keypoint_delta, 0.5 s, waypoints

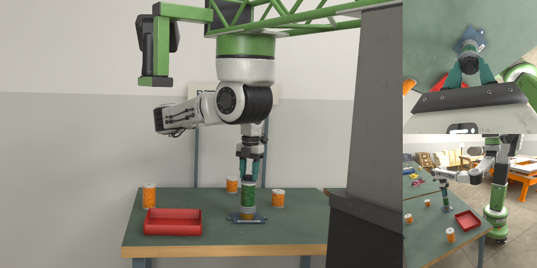R 190 353 1337, 0 100 0, 83 0 -56, 40. Base. Camera 1376, 0 15 99, 100 -3 0

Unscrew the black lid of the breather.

R499503500500500468501500533 B500500500
